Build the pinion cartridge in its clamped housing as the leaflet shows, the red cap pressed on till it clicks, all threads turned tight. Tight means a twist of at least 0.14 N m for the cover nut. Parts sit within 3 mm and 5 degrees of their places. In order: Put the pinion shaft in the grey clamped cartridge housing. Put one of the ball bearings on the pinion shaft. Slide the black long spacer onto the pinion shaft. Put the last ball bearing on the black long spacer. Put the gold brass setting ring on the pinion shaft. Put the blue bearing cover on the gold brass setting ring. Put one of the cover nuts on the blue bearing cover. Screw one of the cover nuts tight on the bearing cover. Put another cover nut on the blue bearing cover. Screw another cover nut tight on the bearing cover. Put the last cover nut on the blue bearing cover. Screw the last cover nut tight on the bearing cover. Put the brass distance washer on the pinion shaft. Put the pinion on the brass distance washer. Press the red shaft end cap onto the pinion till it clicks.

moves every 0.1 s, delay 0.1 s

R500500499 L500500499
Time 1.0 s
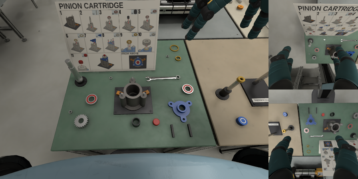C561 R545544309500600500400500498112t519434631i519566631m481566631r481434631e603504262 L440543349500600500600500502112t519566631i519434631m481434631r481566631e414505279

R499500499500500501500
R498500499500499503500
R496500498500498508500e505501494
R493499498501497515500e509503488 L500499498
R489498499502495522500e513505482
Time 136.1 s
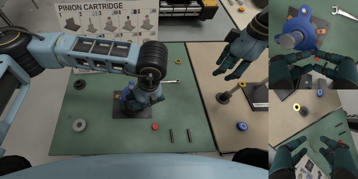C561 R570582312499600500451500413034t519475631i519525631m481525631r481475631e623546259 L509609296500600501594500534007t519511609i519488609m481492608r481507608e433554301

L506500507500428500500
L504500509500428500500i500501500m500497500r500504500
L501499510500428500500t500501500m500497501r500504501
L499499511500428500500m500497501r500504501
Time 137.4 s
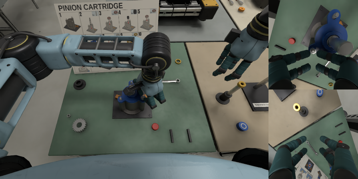C561 R570582312499600500451500413034t519475631i519525631m481525631r481475631e623545259 L512609302499600500449500586012t519514609i519486609m481487609r481514609e435557301

L499499498500504499500t500495500i500505500m500505500
L499500498500505499500t500495500i500505500m500505500r500495500
L499500498500505500500t500500501i500499500m500505500r500495500
L500501498500508500500t500500499m500505500
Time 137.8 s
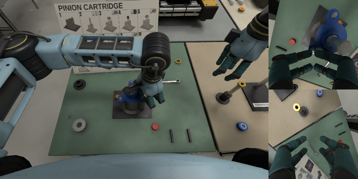C561 R570582312499600500451500413034t519475631i519525631m481525631r481475631e623546259 L512609302500600500453500588003t519510610i519490610m481492609r481508609e435557301

L500501495500525500500t500495496i500508494m500505496r500495496
L501501492500545500500t500491493i500514489m500511490r500489490
L500500489500561500500t500487489i500519483m500515483r500484483
L499500488500568500500m500514485r500485485
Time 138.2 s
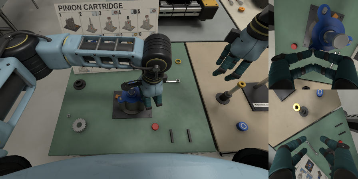C561 R570582312499600500451500413034t519475631i519525631m481525631r481475631e623546259 L512609300500600500483500598003t519509609i519490609m481495607r481505608e435557301

L496500488500570500500t500488490m500514487
L494500489500571500500r500486487
L492500491500570500500
L491500492500570500500
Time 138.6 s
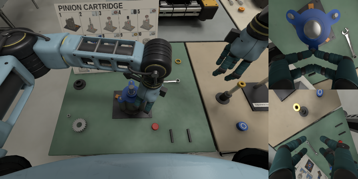C561 R570582312499600500451500413034t519475631i519525631m481525631r481475631e622546259 L511609297500600500558500581003t519509609i519490609m481495606r481505607e435555302

L489500495500570500500
L489500497499567500500
L492500499499548500500
L495500500499527500500
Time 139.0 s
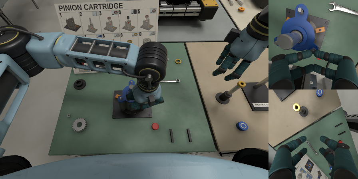C561 R570582312499600500451500413034t519475631i519525631m481525631r481475631e623546259 L508609295500600500599500517003t519509609i519490609m481495606r481505607e433554302

L498500501500510500500
hold
hold
hold
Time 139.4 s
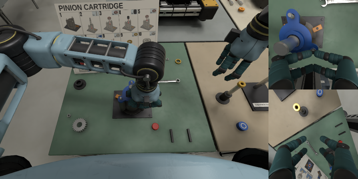C561 R571582312499600500451500413034t519475631i519525631m481525631r481475631e623546259 L508609295500600500600500501003t519509609i519490609m481495606r481505607e432553302

L500500501500497500500t500494495i500511492m500507494r500492494
L501500501500491500500t500499500i500500499m500501500r500501500
L504500502500472500500t500502500i500498500m500498500r500502500
L507500503500452499500t500505500i500495500m500496500r500504500
L509500504500437499500m500496499r500503499
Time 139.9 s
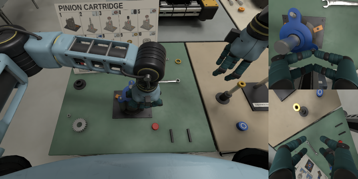C561 R570582312499600500451500413034t519475631i519525631m481525631r481475631e623546259 L508609295499600500599501511004t519509609i519489609m481494607r481507608e432554302

L509500504500430499500t500503500
L507500506500428500500
L506500508500428500500i500501500m500497501r500503501e507507500
L503499509500428500500i500501500m500497502r500504501e504509499
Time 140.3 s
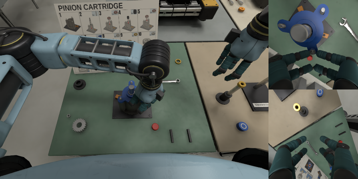C561 R570582312499600500451500413034t519475631i519525631m481525631r481475631e623545259 L511609297500600500565500576012t519514609i519485609m481490607r481510607e435555301

L501499510501428500500m500497502r500504502
L499499510501428500500
L497500510500432500500m500498501
L497500507500451500500
